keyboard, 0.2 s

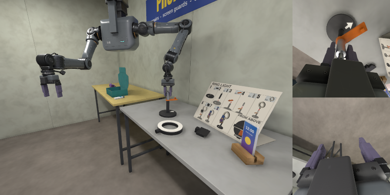R -586 175 804, 0 100 0, -97 0 26, 94. L 164 248 1025, 1 100 0, 93 0 -38, 33. Base. Camera 417, -1 25 97, 100 3 0

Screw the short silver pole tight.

L> q25
